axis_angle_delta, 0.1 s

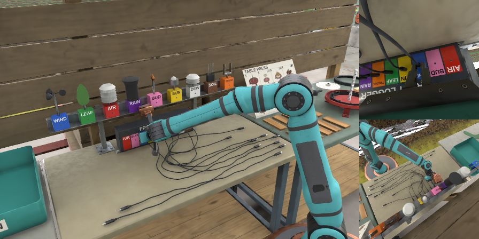R 801 420 59, 82 -5 -58, 6 100 0, 10. Camera -346 925 768, 76 -47 -44, -54 -84 -4

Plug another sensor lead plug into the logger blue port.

position: 1.3 0.1 -0.1; rotation: 0.03 -0.75 0.66 0.4; gripper: 0.0
